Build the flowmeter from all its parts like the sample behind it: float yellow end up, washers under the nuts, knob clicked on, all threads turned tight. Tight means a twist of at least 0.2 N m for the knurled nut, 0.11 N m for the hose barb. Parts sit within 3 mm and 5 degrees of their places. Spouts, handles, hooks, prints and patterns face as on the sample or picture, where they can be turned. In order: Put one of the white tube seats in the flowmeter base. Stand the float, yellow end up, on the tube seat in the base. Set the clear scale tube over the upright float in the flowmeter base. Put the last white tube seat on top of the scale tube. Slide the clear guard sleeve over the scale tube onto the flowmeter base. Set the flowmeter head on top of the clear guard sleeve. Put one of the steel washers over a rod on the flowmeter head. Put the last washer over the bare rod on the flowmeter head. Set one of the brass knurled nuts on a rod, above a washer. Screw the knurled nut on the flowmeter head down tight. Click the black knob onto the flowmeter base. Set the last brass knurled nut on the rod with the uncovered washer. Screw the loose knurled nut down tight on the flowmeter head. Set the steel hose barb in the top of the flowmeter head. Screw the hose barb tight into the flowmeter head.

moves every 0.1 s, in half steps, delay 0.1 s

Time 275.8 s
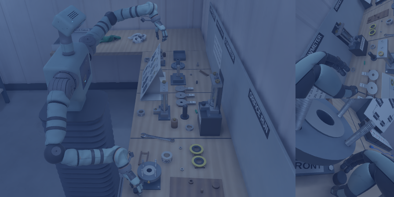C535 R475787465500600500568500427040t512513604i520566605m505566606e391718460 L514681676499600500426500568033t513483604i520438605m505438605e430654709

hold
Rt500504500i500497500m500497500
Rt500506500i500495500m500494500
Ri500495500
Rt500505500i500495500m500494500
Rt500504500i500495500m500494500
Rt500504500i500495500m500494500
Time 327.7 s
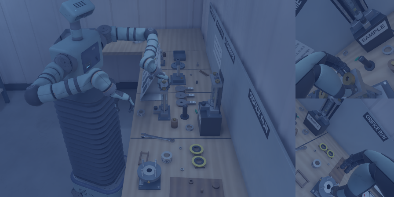C535 R465696506500600500600500496040t512513604i520565605m505566605e371667498 L516734611500600499403500476029t513482604i520440606m505440605e497674679

hold
L498498501
Lt500498500i500504499m500502500
Lt500495500i500507499m500505500
Li500506500
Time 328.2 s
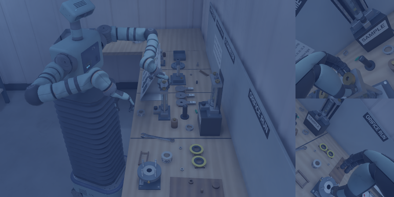C535 R465696507500600500600500497040t512513604i520565605m505566605e371667498 L516734611500600499403500476027t513481604i520442605m505441605e497674679

Lt500496500i500504500m500505500
Lt500501500i499500500m500500501
Lt500494499i499503499m500502499
Lt501488497i499506498m500505498
Lt501483495i499508498m500507497
L498498504500508500500t501485495
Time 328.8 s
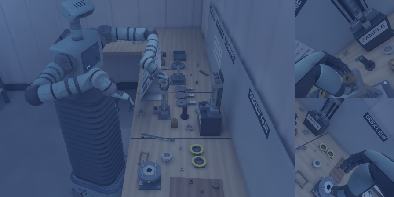C535 R465696507500600500600500497040t512513604i520565605m505566605e371667498 L516734611500600499403500476019t513477604i520445605m505445605e497674679

L498498504500544500500t501484495i499509497m500507497
L499498503500582500500
L500498504500600500500t501486496m499508497
L500498504500604500500t501485496
L499498503499604498500
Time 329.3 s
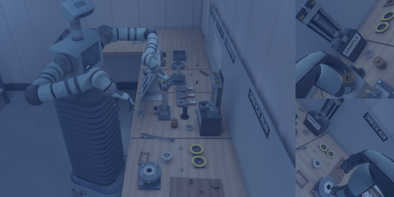C535 R465696507500600500600500497040t512513604i520565605m505566605e371667498 L516734611499600500407499537018t514476604i520446605m505445605e496679692

L498498504497604499500
L498498504498604501500
L499498503498604501500
L499498503498602501500
L498498501498602501500
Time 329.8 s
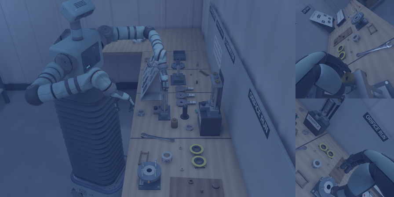C535 R465696507500600500600500496040t512513604i520565605m505566605e371667498 L516734611500600501480500598018t514476604i520445605m504445605e493679704

L498498501498604501500
L498498501498604501500
L498498501500604500500t499485495m501507498
L497498502500604500500
L497498502500604500500
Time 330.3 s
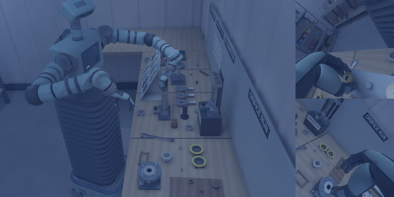C535 R466696507500600500600500496040t512513604i520565605m505566605e371667498 L516734611500600500571501571018t513476604i520446605m505445605e495686689

L497496502499596498500
L497496502501560497500
hold
hold
L497498502502500499500
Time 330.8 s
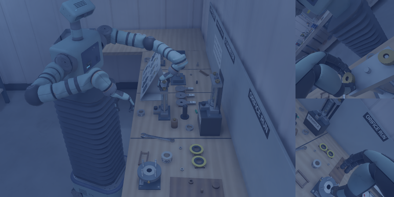C535 R466696507500600500600500497040t512513604i520565605m505566605e371667498 L516734611500600499598501522018t512477604i520446605m506446605e495685670

hold
hold
L497496502500498500500t501488497i499505499m500505498
L497496502500496500500t500496499i500502499m500502499
L497498502500490500500t500501500i500499500m500499500
L497498502500480500500t500501500i500499500m500498500
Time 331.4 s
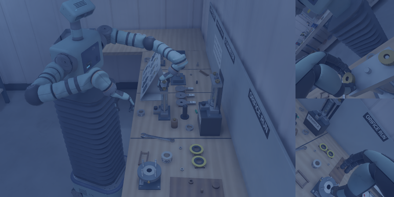C535 R466696507500600500600500496040t512513604i520565605m505566605e370667498 L515734611500600499597500523019t513478604i520446605m506446605e495685670

L497498502500450500500t500501500i500498500m500498500
L499498503500416500500t500501500i500497500m500497500
L500498504500402500500t500502500i500497500m500497500
L499496505500398500500
L499496505498398501500t500501500i500498500m500498500
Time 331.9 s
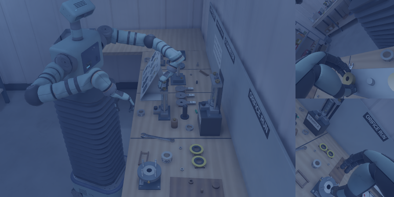C535 R466696507500600500600500497040t512513604i520565605m505566605e370667498 L516735611500600501570499572026t512481605i520443605m506442605e495687687

L499498503498398501500
L498498501498398501500t501500500i500498500
L498496501497400499500
L498496501499400498500
L498496501500400500500
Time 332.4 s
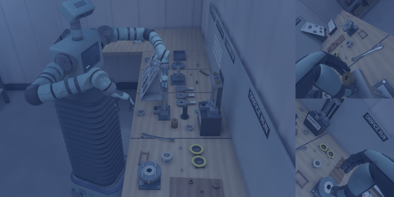C535 R465696507500600500600500497040t512513604i520565605m505566605e371667498 L516735611500600500480500598029t513482605i521440605m506440605e493681704

L498496501498398501500
L500498500498398501500
L501496502499398498500
L499496503502398499500
L499496503502398499500
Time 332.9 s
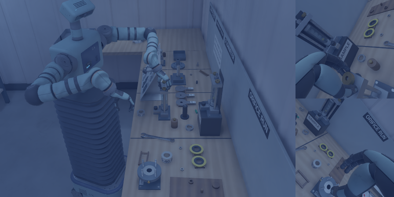C535 R465696507500600500600500496040t512513604i520565605m505566605e371667498 L515735611499600499408500540029t513482605i520440605m506440605e495679695

L499496503502404499500e506472411
L498496501502440499500
hold
L499496505503496501500
hold
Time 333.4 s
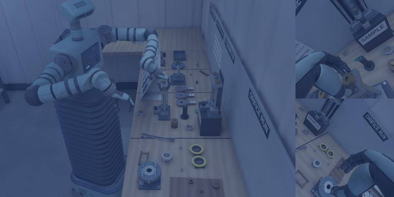C535 R465696506500600500600500497040t512513604i520565605m505566605e371667498 L516734611500600499403500476029t513482605i520440605m506440605e497675679

hold
Lt500497500i500501500m500503500
Lt500494500i500504500m500505500
hold
L499498503t500495500i499504500m500505500
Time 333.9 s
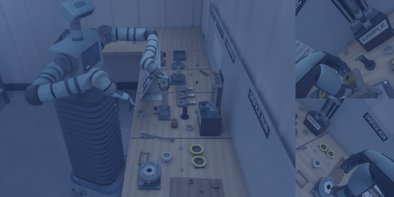C535 R465696507500600500600500497040t512513604i520565605m505566605e371667498 L515734611500600500403500476025t513480605i520441605m506442605e497674679

Lt500501500i499504501m499500500
Lt500501500
Lt500495499i500501500m500503499
Lt501488497i500503498m500506498
L498498504500508500500i500502498
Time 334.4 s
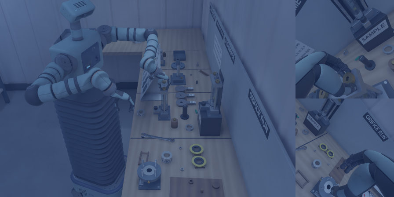C535 R465696507500600500600500497040t512513604i520565605m505566605e371667498 L516734611500600500403500476021t513478605i520445606m505445605e497674679

L499498503500544500500t501488497i499503498
L499498503498582501500i499504499m500505498
L499498503497600499500t500488497m500506498
L499498503499604498500t500486496i499505499m500507498
L498498501499604498500t500485495i499506498m500508497
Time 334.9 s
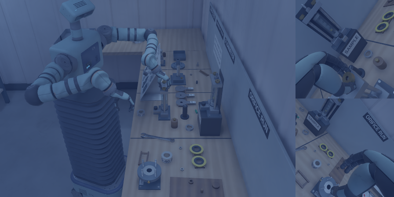C535 R465696507500600500600500497040t512513604i520565605m505566605e371667498 L515735611499600500407500537019t513476604i520444605m505445605e496680692

L498498501498604501500t500485495i499507498
L498498501498604501500
L498498501498604501500
L498498501499604498500
L498498501499604498500
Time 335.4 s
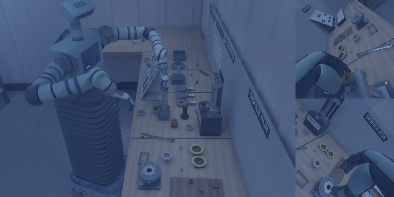C535 R466696507500600500600500497040t512513604i520565605m505566605e371667498 L516735611499600501479499598018t513476604i520445605m505445605e493680704

L498498501497604499500
L498498501498604501500
L496496500500606500500
L496496500501606497500
L496498500501606497500
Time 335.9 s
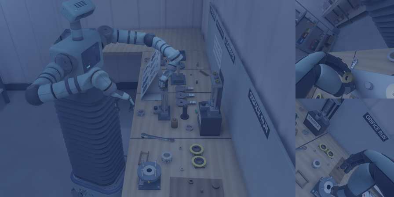C535 R466696507500600500600500496040t512513604i520565605m505566605e371667498 L516735611499600499571501571018t513476604i520445605m505445605e495687690

L494496501502598499500
L495496503502560499500
L497496502501522497500
hold
hold
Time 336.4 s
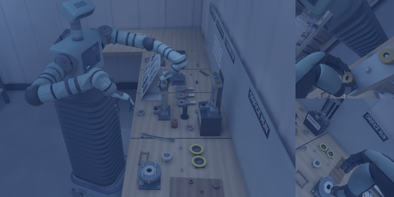C535 R466696507500600500600500497040t512513604i520565605m505566605e370667498 L516735611499600498598501522018t514477604i520445605m505446605e495685670

L497498502502498499500t499488497i500504499m500505498
L497498502502496499500t500496499i500501499m500502499
L498496504502492499500t500501500i500499500m500499500
L498496504502482499500t500501500i500498500
L498498504502450499500t500501500i500498500m500498500
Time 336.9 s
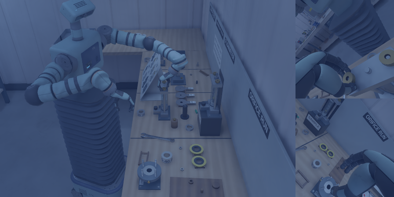C535 R465696507500600500600500496040t512513604i520565605m505566605e370667498 L516735611499600499596501527021t514478604i520444605m505445605e495685671

L498498504502416499500t500502500i500497500m500497500
L499498505500400500500i500498500
L499498505498398501500i500499500
L498496504498398501500t500501500m500498500
L499496503500398500500i500499501m500498500
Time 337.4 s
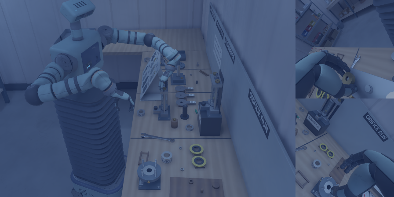C535 R465696507500600500600500497040t512513604i520565605m505566605e370667498 L516735611500600500546500589026t513481605i520442605m505442605e495688692

L499498503500400500500
L498498501498400501500
L496498500498400501500i500499500
L498496501500400500500t499500500
L501496502499398498500
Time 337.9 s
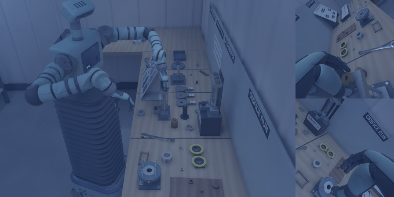C535 R465696507500600500600500496040t512513604i520565605m505566605e371667498 L515735611499600501454499589029t513481605i520440605m505440605e493680704

L500496500499396498500
L498496501500396500500
L499496503500398500500
L501496502502398499500
L499496503502406499500
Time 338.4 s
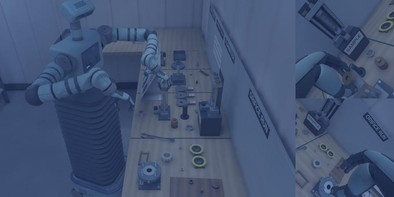C535 R465696507500600500600500496040t512513604i520565605m505566605e371667498 L516735611499600498401499511029t512482605i520440605m505440605e496680691

L499496503503442498500
hold
hold
L499498505500498500500
L498498504
